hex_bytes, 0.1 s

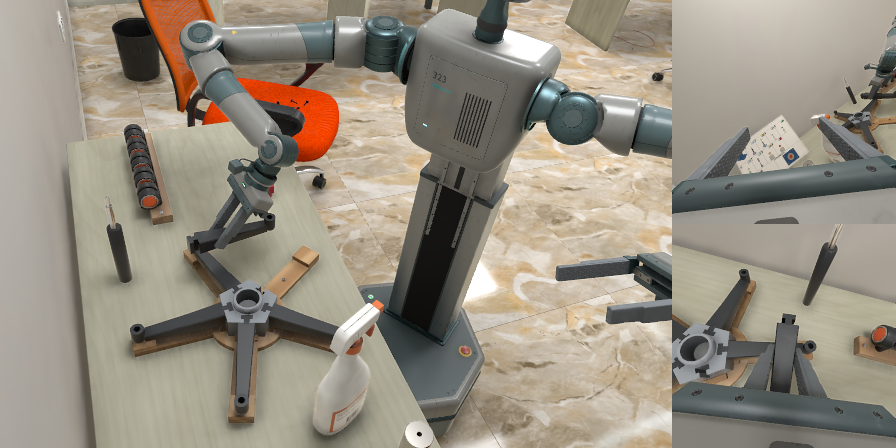R -186 980 966, -51 82 -27, -48 0 88, 35. L 433 626 554, -99 7 -15, -11 41 90, 128. Base. Camera 1092, 6 68 73, 100 -9 0

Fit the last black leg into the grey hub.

79170F7AB87B800747CCC800800800800800800000800800800
